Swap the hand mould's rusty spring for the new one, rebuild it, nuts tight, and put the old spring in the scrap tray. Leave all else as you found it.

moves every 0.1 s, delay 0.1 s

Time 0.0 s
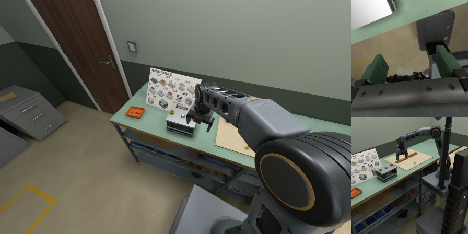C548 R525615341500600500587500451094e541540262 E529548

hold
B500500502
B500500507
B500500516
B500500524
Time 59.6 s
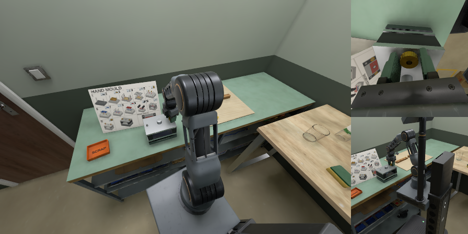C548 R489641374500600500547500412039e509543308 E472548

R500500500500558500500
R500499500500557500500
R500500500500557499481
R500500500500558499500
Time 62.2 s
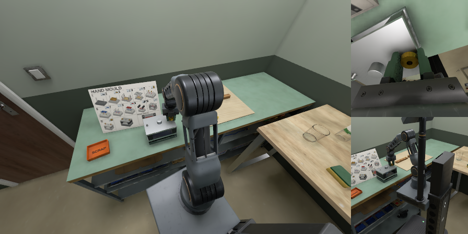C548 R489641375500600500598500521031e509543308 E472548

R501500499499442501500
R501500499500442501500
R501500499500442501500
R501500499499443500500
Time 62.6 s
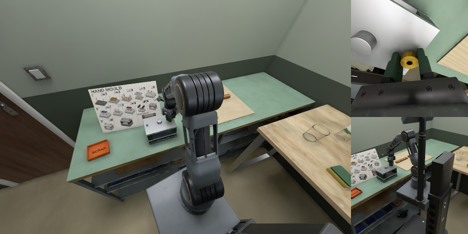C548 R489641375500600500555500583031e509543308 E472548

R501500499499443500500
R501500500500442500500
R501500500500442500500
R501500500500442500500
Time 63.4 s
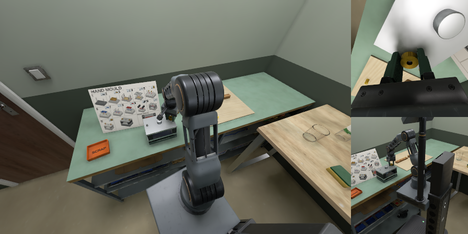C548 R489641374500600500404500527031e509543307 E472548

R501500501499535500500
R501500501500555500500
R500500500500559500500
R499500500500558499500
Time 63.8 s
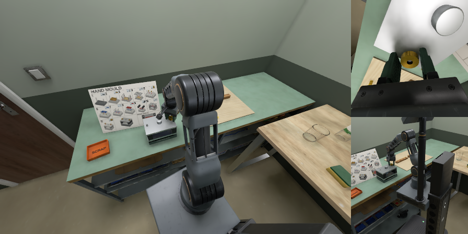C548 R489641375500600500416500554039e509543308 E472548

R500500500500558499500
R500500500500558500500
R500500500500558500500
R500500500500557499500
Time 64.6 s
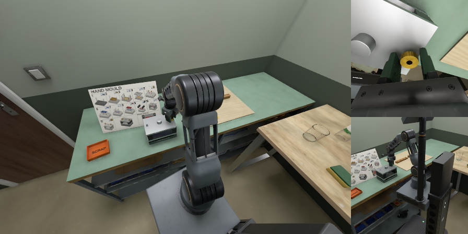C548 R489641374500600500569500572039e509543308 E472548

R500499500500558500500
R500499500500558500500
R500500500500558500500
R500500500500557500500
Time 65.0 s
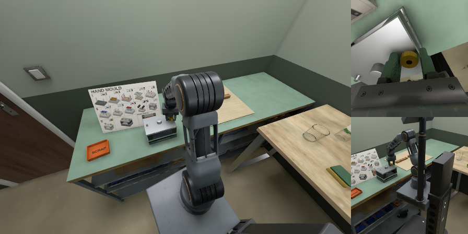C548 R489640374500600500600500491039e509543307 E472548

R500500500499557500500
R500500500499558500500
R500500500500558499500
R500500500500558499500
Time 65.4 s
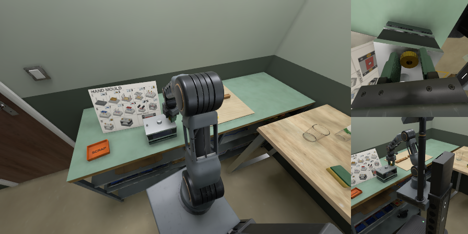C548 R489640374500600499557500418039e509543308 E472548

R500500500500557500500
R500500500500557500500
R500500500500558499481
R500500500500557499500
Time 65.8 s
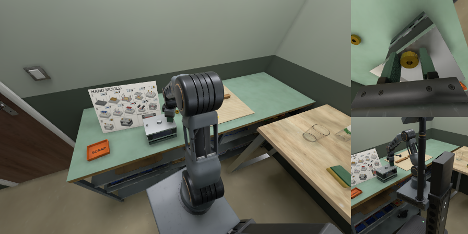C548 R489641374500600500472500404039e509543308 E472548

R500500500500553500500
R500500500500533500500
R500500500500512500500
hold
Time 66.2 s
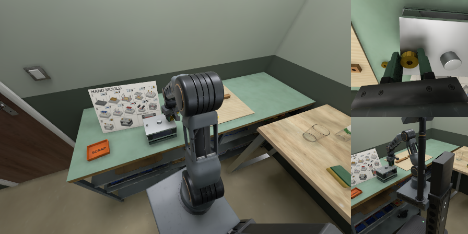C548 R489641374500600500415500447031e509543308 E472548

hold
hold
hold
R500500500500475500500
R500500500500450500500
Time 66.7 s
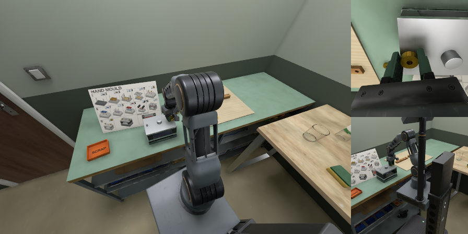C548 R489641374500600500417500444031e509543308 E472548

R500500500500443500500
R500500500500443501500
R500500500500442501500
R500500500500442501500
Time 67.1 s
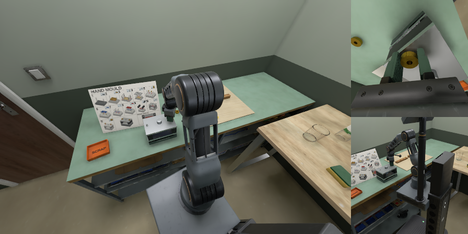C548 R489640375500600500489500401031e509543308 E472548

R500500500500442501500
R500500500500443500500
R500500500500443500500
R500500500500442501500
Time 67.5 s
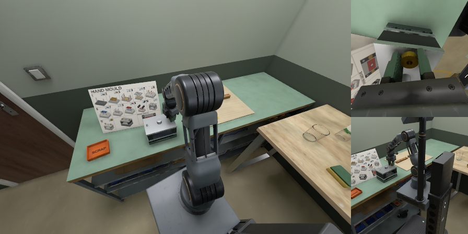C548 R489640375500600500570500429031e509543308 E472548

R500500500500442501500
R500500499500442501500
R500500499500442501500
R500500499500442501500
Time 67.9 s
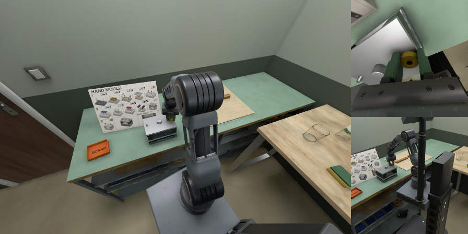C548 R489640374500600500600500510031e509543307 E472548

R500500499500442501500
R500500499500443501500
R501500500499443501500
R501500500499442501500
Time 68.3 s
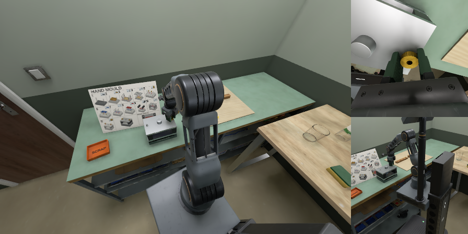C548 R489640375500600500564499577031e509543307 E472548

R501500500500442501500
R501500500500443501500
R501500500500443500500
R501500500500442500500
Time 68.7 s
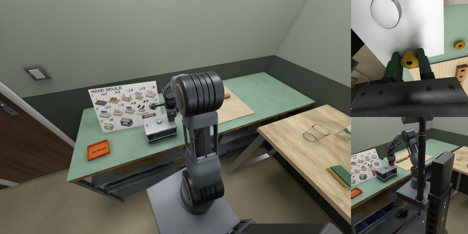C548 R489640375500600500471500596031e509543307 E472548

R501500500500442500500
R501500500500443500500
R501500500500442500500
R500500500500450500510
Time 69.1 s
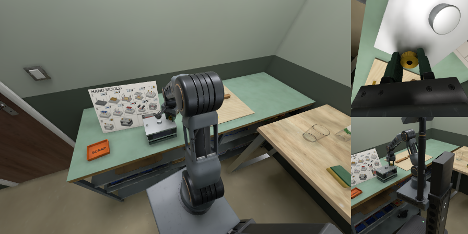C548 R489640374500600500407500538031e509543307 E472548

R500500500500491500508
R500500500500535500500
R501500500500555500500
R501500500500558500500
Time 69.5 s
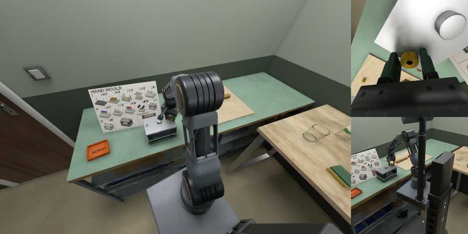C548 R489640374500600500410500544039e509543307 E472548

R500500500500558500500
R499500500500558500500
R500500500499558499500
R500500500499558499500
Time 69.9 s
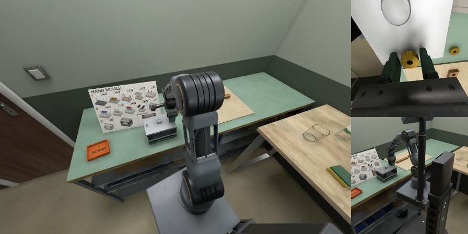C548 R489640374500600500478500597039e509543307 E472548

R500500500500557500500
R500500500500558500500
R500500500500558499500
R500500500500557499500
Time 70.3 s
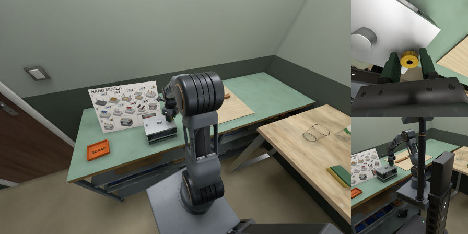C548 R489640374500600500553500585039e509543308 E472548

R500500500500557500500
R500500500500558500500
R500500500500558500500
R500500500500558499500
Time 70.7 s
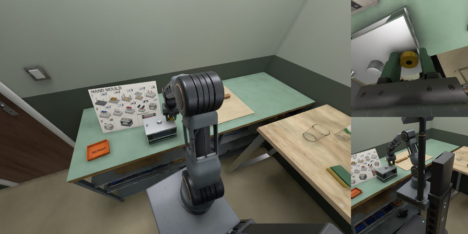C548 R489640374500600500600500502039e509543307 E472548

R500499500500558499500
R500500500500557500500
R500500500500557500500
R500500500500558500500
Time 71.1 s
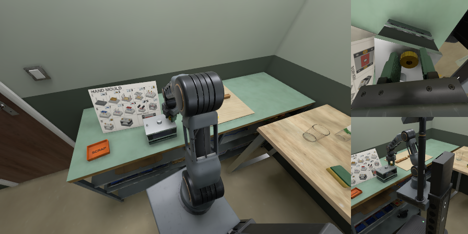C548 R489640374500600500565500424039e509543307 E472548

R500500500500558500500
R500500500500557500500
R500500500500557499500
R500500500500558499481
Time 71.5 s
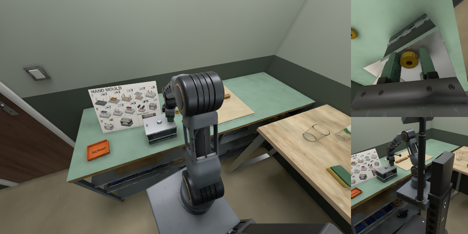C548 R489640374500600500483500401039e509543307 E472548

R500500500500558500500
R500500500500553500500
R500500500500533500500
R500500500500512500500
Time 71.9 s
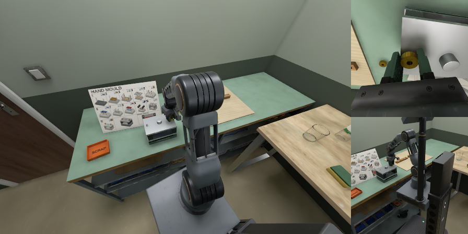C548 R489640374500600500417500444030e509543307 E472548

hold
hold
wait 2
R500500500500475500500
R500500500500450500500
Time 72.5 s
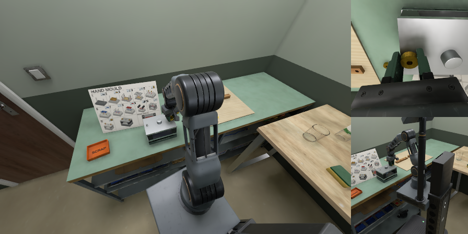C548 R489640374500600500417500444029e509543307 E472548

R500500500500443500500
R500500500500443500500
R500500500500442501500
R500500500500442501500
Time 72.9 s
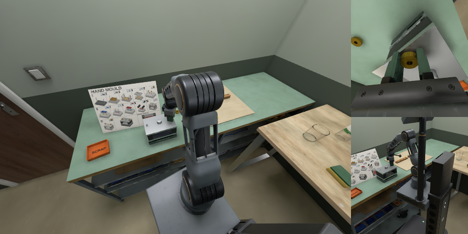C548 R489640374500600500490500401029e509543307 E472548

R500500500500442501500
R500500500500442501500
R500500500500442501500
R500500499500442501500
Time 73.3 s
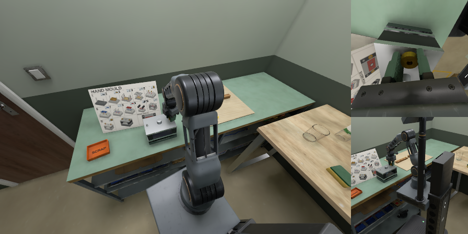C548 R489640375501600500571500430029e509543307 E472548

R500500499499443501500
R500500499499443501500
R500500499499442501500
R500500499499442501500
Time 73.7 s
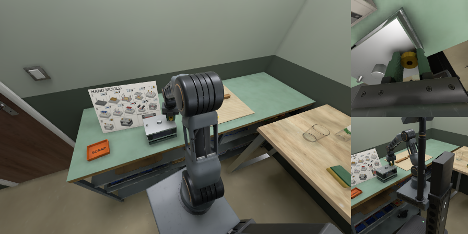C548 R489640375501600500600499510029e509543307 E472548

R500500499499442501500
R501500499499442501500
R501500499499442501500
R501500499499442501500
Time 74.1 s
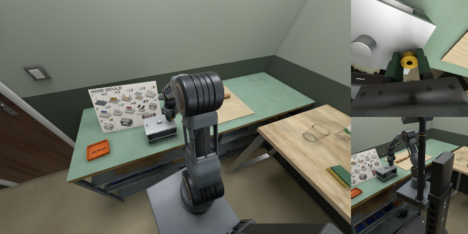C548 R489640375501600501555499583029e509543307 E472548

R501499499499442501500
R501499500499443501500
R501499500499442500500
R501500500500442500500
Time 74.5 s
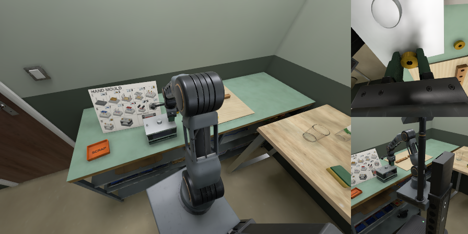C548 R489640375500600500470500595029e509543307 E472548

R500500500500442500500
R500499500500446501500
R500497500500467501500
R501495500500489500500
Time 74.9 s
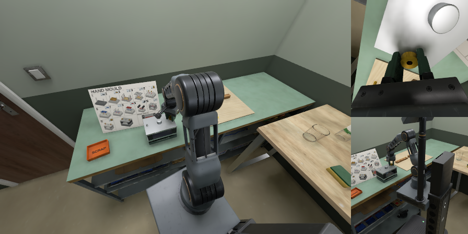C548 R489640374500600500410500544029e509543307 E472548

hold
hold
hold
R500493500
R501488501500502500500
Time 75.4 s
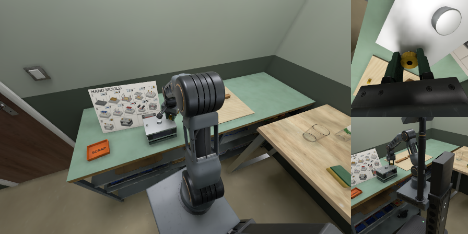C548 R489639374500600499408500540029e509542307 E472548

R504487502500511500500
R508490504500523500500
R513496507500536500500
R517503509500546499500
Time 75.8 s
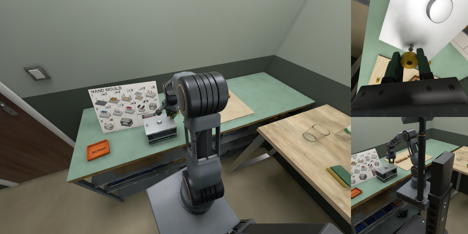C548 R491634375500600500417500556029e511541305 E472548

R519507510500550499500
R519509509500551499500
R519510509500552500500
R518512509500552500500
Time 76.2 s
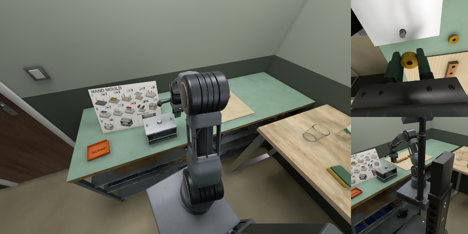C548 R498636379500600500468500595029e513543308 E472548

R518513509500551499500
R519514509500551499500
R519517509500552499500
R518520509500551499500
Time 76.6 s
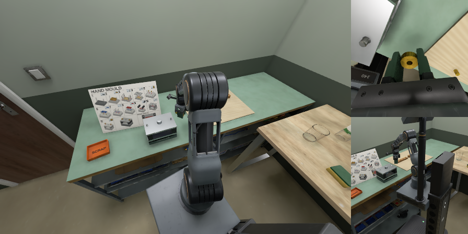C548 R508642383500600500554500584029e515545314 E472548

R518525509500550500500
R517531508500547500500
R513534507501536499500
R508534505501524499500
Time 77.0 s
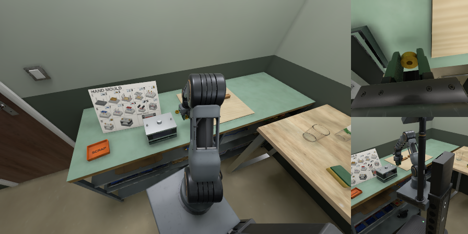C548 R516654387500600499597501524029e517551322 E472548

R504526502500513500500
R502516500
R500507499
R500502499500500500500
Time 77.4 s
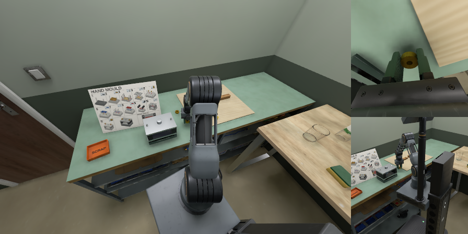C548 R518666389500600499600500500029e518556329 E472548

hold
hold
R500503500
R500507501
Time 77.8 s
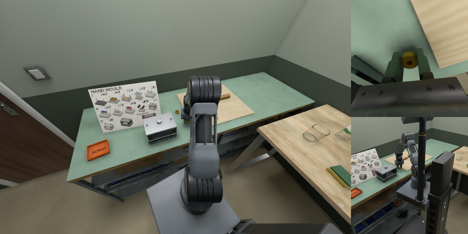C548 R518666388500600499600500500029e519556329 E472548

R500509501
R500509500
R500508500
R500506500
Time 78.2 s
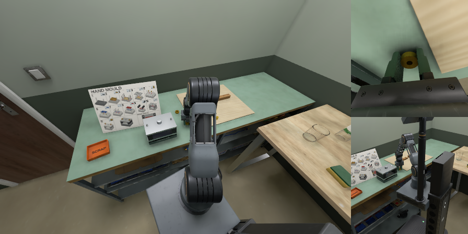C548 R518670389500600499600500500029e519558331 E472548

R500503500
hold
hold
R500502500500500500517
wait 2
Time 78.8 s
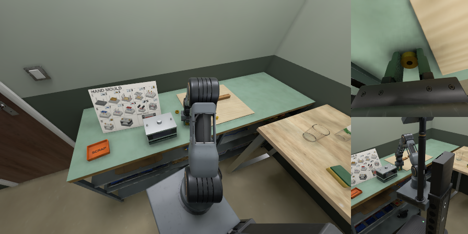C548 R518671389500600500600500500029e519559332 E472548

hold
hold
hold
R500497500
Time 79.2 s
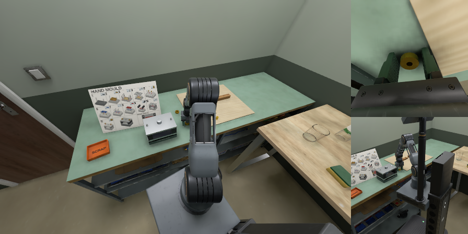C548 R518672389500600500600500500046e519559332 E472548

R500491500
R499481499
R497471499
R495464498500499500500
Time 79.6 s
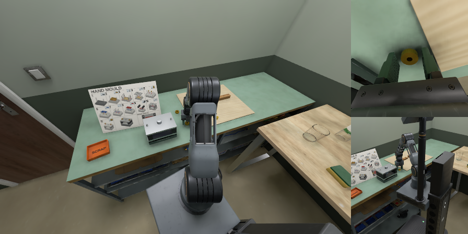C548 R518667388500600500600500500046e518557329 E472548

R493461497
R489461496500498500500
R485461494500497500500
R478463490500495500500
